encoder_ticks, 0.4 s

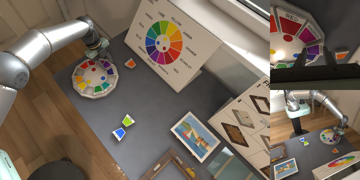R joints -28 69 1 52 -24 64 126, 679 261 43, 13 -33 -94, 99 10 10, 43. Torso joints 462. Camera 457 -178 771, 29 30 -91, 76 -65 3
1725,2829,2056,2644,1777,2773,3477,43,462

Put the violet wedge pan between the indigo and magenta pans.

1730,2849,2064,2615,1785,2797,3461,33,462
